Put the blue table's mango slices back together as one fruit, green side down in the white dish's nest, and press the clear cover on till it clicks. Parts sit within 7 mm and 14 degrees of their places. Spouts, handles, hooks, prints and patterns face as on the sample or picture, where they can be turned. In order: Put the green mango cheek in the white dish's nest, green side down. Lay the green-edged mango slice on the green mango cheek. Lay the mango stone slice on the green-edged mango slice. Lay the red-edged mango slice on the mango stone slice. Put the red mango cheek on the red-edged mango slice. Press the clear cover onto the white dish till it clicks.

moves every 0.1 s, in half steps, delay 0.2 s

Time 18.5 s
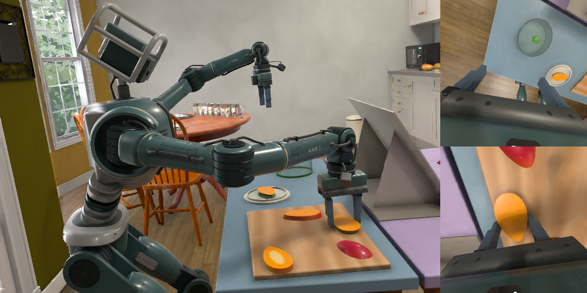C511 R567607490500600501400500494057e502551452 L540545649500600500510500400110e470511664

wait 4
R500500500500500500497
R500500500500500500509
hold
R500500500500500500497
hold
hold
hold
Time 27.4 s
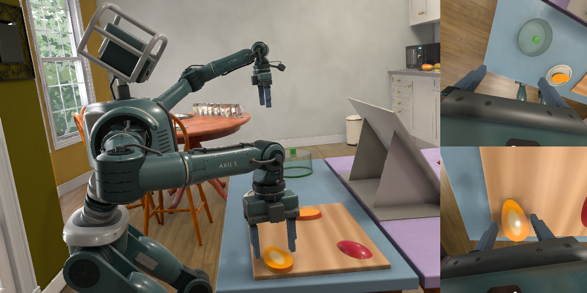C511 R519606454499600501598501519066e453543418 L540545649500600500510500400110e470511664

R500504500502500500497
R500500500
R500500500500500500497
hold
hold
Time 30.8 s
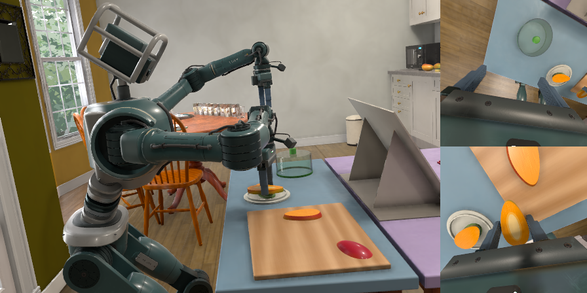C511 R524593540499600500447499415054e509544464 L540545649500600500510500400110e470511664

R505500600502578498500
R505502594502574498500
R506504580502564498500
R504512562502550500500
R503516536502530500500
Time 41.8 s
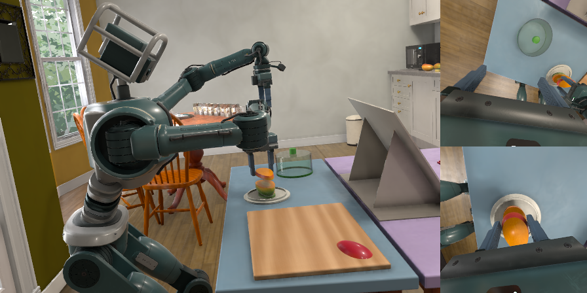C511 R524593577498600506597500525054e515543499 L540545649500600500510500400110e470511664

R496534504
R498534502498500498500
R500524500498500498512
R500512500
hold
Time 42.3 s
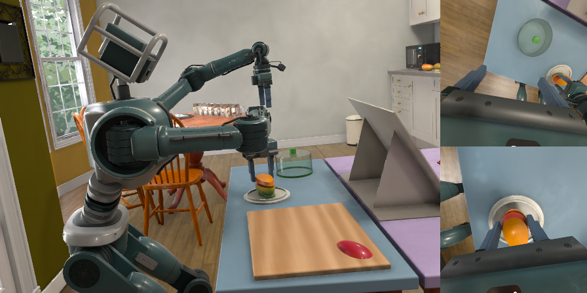C511 R524599577499600505597500525065e514546500 L540545649500600500510500400110e470511664

hold
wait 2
R500484498
R503470488
R514472455500498500500
R524482417500496500466
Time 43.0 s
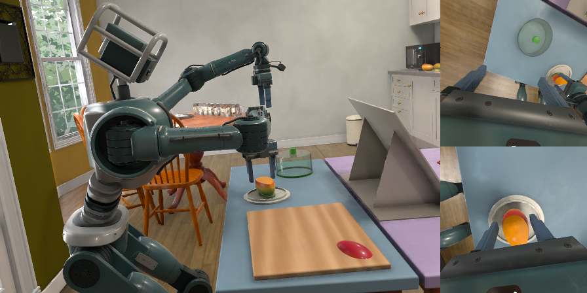C511 R524596576499600505597500525066e514545499 L540545649500600500510500400110e470511664

R532490393498494500500e495492402
R533496384498494500500e489492401
R533502382498494500500e481496401
R533504382498494500500
R535504380498494500500
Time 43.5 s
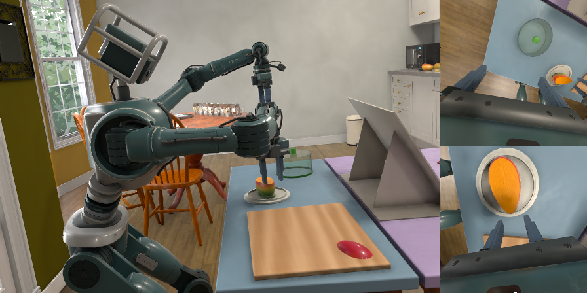C511 R532594549499600504595500530034e512543474 L540545649500600500510500400110e470511663

R533504380498494500500
R533504382498494500500
R533504384498494500500
R535504382498494500500e460494439
R535504380498494500500
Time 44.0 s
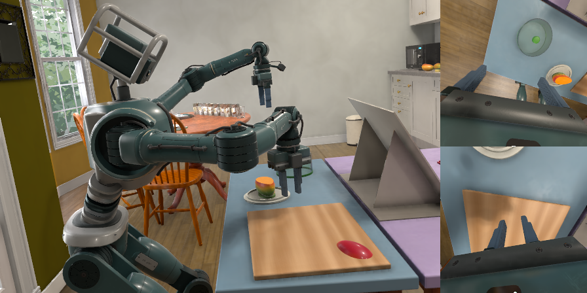C511 R542595516499600503593500536032e502544451 L540545649500600500510500400110e470511664

R535504380498494500500
R533506382498494500500
R533508386498494498500
R532510391498494498500e471496473
R527514407
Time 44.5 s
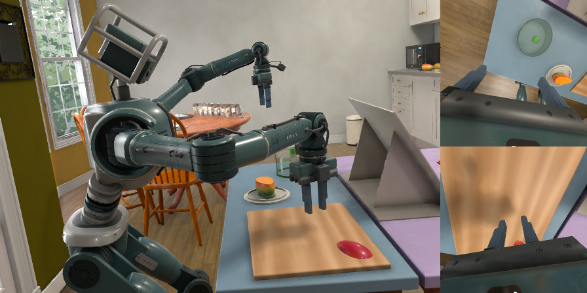C511 R552597481500600502591500541032e491544438 L540545649500600500510500400110e470511664

R519518430498496500500
R510520461
R506518483
R502512496
hold
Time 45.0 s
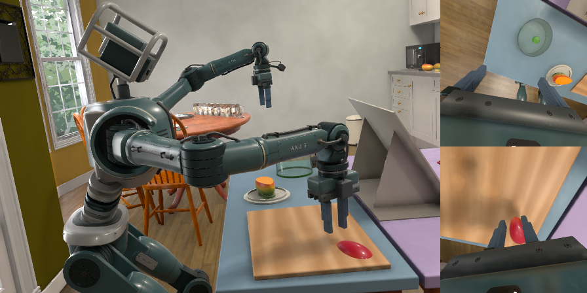C511 R556601468499600501590500543032e488545435 L540545649500600500510500400110e470510664

R500500500
hold
R500502500
R502516500
R504532500
R507530493
R509518487500502500500
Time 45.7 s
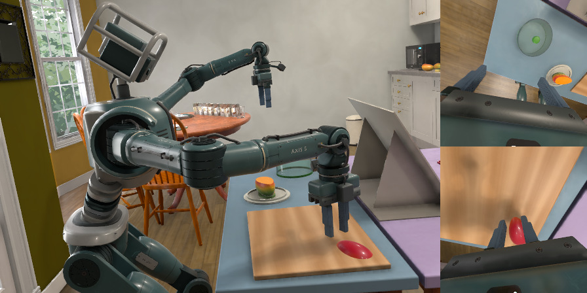C511 R557605468500600501590500543032e488546436 L540545649500600500510500400110e470510664

R511506489500508498500
R515500493500518498500
R523500492500534500500
R533500487500548500500
R536500481500554500500
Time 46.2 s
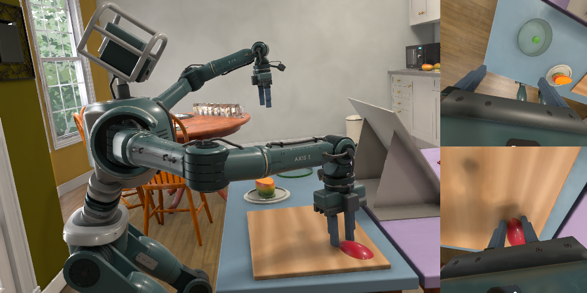C511 R561607465500600501595500530032e490548438 L540545649500600500510500400110e470510664

R534500475500554500500
R523500462500538500500e513492511
R511500449500520500500
R504500453500508498500
R501500472
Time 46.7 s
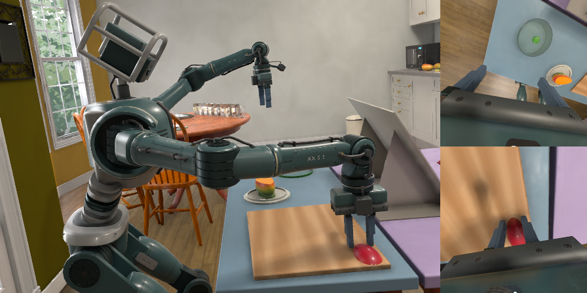C511 R568608456500600501600500491032e494547441 L540545649500600500510500400110e470511664

R501500486498500500500
hold
R500500500500500500500
hold
R500498500500500500529
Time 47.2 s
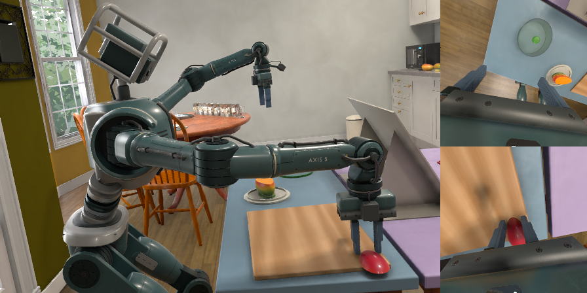C511 R568607452500600501599500490032e493547441 L540545649500600500510500400110e470511664

R499482492500498500500
R498466478500496500500
R495472450500494500500
R493490426500492500500
R496500434500492500500
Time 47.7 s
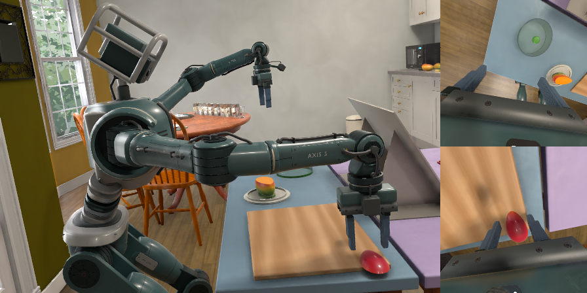C511 R568603447500600501600500493061e492545440 L540545649500600500510500400110e470511664

R498502460500494500500
R500500484
R499500494
hold
hold
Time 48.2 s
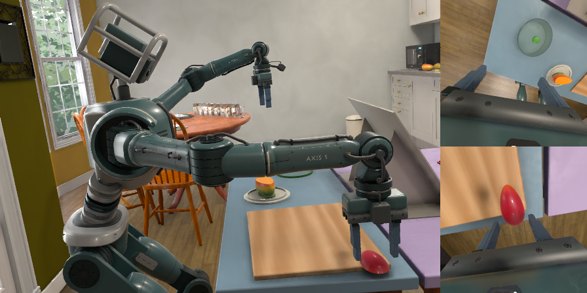C511 R567603437500600501600500497061e492546439 L540545649500600500510500400110e470511664

R502518502
R502532504500500500497
R502532504
R502522502500500500497
R500512500
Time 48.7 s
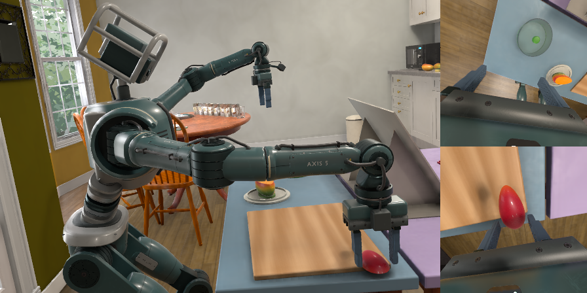C511 R567608437500600501600500497058e492548439 L540545649500600500510500400110e470511664

R500508500500500500497
hold
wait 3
R500490500498500500509
R500474500
R500466500500500500500
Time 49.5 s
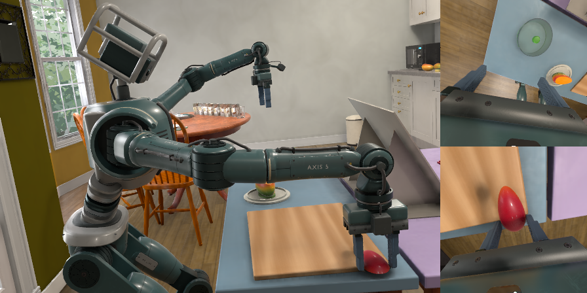C511 R567608437500600501600500497052e492548440 L540545649500600500510500400110e470511664

R500470500
R502484500
hold
hold
R500518498
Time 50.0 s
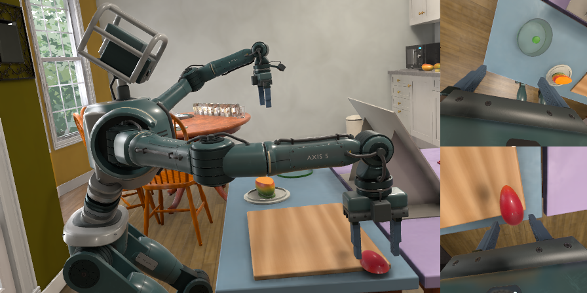C511 R568602437500600501600500497062e492546439 L540545649500600500510500400110e470511664

R500534496502502500497
R500536496
R500524500e498500500
R500512500500500500497e502498502
hold
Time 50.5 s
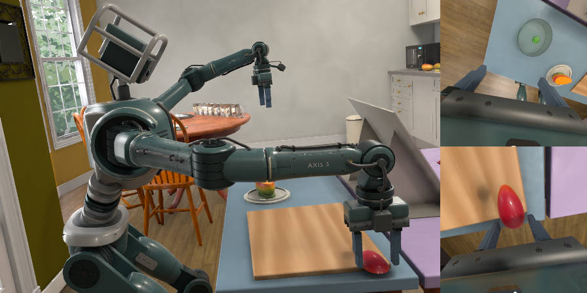C511 R567609437500600502600500496059e492548440 L540545649500600500510500400110e470511664

R500502500500500500497
R500500500
R500500500500500500497
hold
R500500500
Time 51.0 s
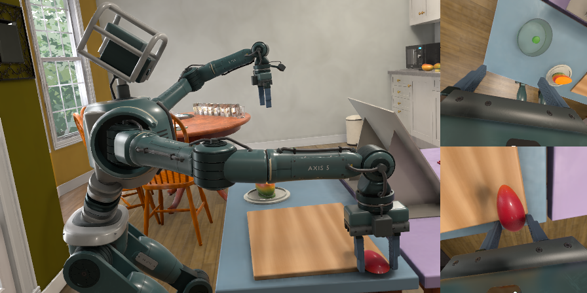C511 R568609437500600502600500496052e492548440 L540545649500600500510500400110e470511664

hold
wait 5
R500486500
R498468504500502500500
R494448521500512498500
R488436543498524500500
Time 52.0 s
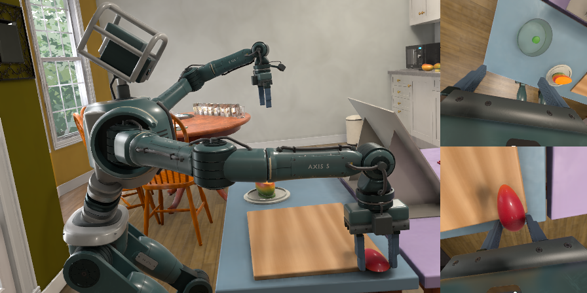C511 R567606437500600502600500496051e492547439 L540545649500600500510500400110e470511664

R479442572498542500500
R471458599498558500500
R466476612498568500500e493488493
R465488616498570502500e504490504
R465492618500570502500e513496513
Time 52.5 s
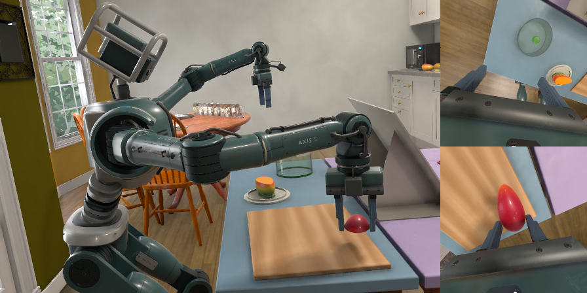C511 R560592461500600499586499449051e489542436 L540545649500600500510500400110e470511664

R465494618500570502500e520500518
R463494620500570502500e527500526
R463494620500570502500e531500533
R465494618500570502500e536498539
R465494618500570502500e539500547
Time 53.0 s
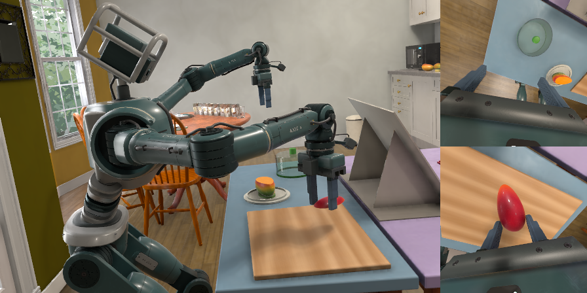C511 R550590493498600498537499407051e494542442 L540545649500600500510500400110e470511664

R465494618500570502500e541500552
R465494618502570502500e539498557
R465492618502570502500e538498563
R465492616502570502500e535494569
R465494618502570502500
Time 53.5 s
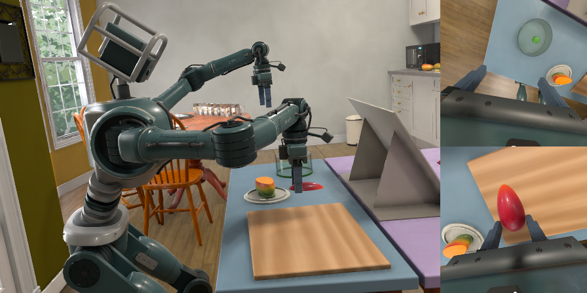C511 R541589522495600501479500402051e505541457 L540545649500600500510500400110e470510664

R465494618502570502500
R465494618502570502500
R467494618504570502500e522494586
R467494616504568500500e516492587
R468496607504564500500e510490581
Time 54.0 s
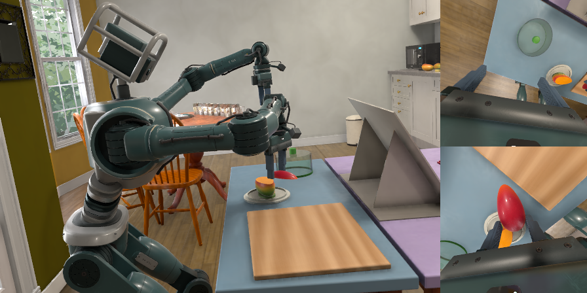C511 R530587557495600506420499440051e513540479 L540545649500600500510500400110e470510664

R474502591502554500500
R481506570502542500500
R488514541502526500500
R494516519502512500500
R499510506502504500500
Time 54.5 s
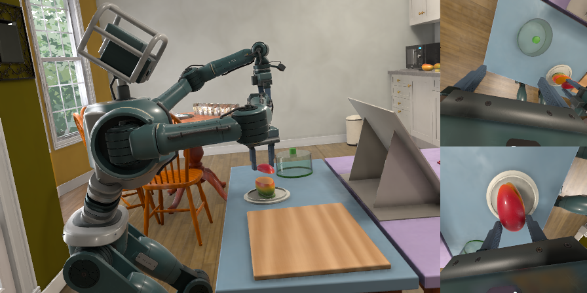C511 R524588576497600508403499474051e515539497 L540545649500600500510500400110e470511664

hold
hold
R500500500500500500500
R500502500
R502518498496500500500
R501536494492500501500
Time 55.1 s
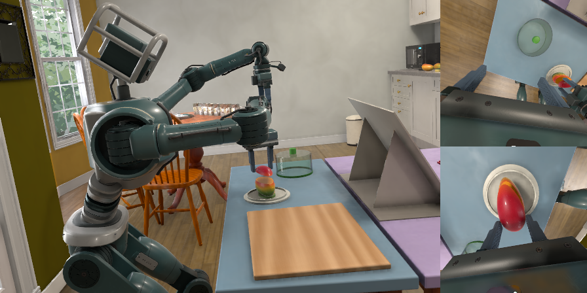C511 R524590577497600508403500476051e515540497 L540545649500600500510500400110e470511664

R502536496492500501500
R500524498496500500509
R500512500
hold
hold
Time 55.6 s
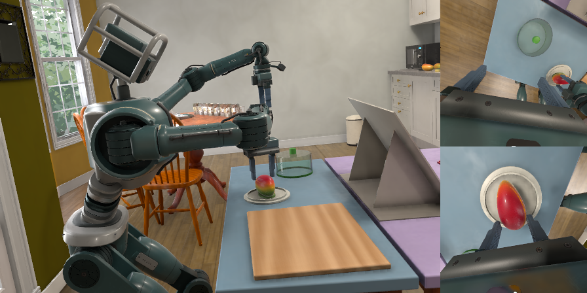C511 R524597576497600504403498476060e515543499 L540545649500600500510500400110e470511664

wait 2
R500482500 L509514493500500500460
R502462496 L521530484500500500460
R506444477 L536550473500500500460
R512434453e500462456 L549566463500500500460
R519444420 L556578457500500500460
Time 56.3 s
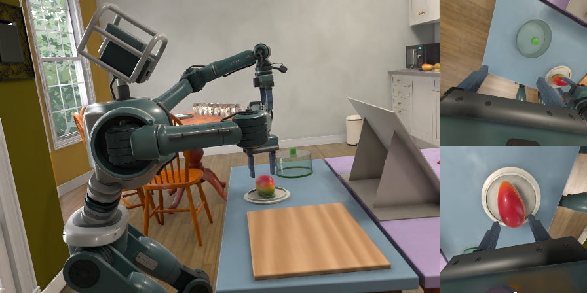C511 R525589574497600504403498476060e515540497 L545551646500600500510500400089e474513662

R524462397498500498500 L558586456502500500460
R527480385 L552588459502500500465
R527488383 L545582466500500498500
R527492383498502500500 L532570477
R527494383496500500500e468494413 L519556486
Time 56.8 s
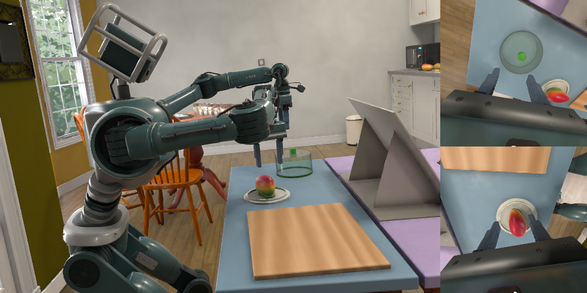C511 R531580550499600504403499476060e512536473 L558572635499600501510501400049e487522652

R527494381 L509538493
R529492381498500500500 L504522498
R529492383498500498500 L500510500
R527492387496500498500
R523494401
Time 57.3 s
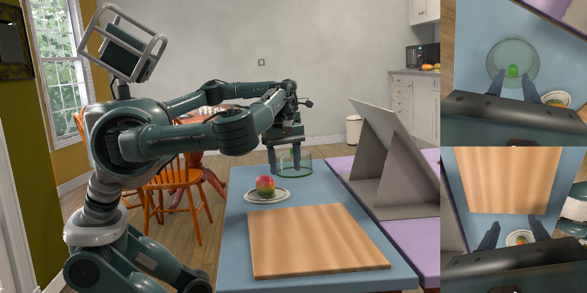C511 R539578518499600502403499476060e501536450 L562583633500600501510501400036e489526651

R519494420
R513496443
R509498465
R504500484
hold
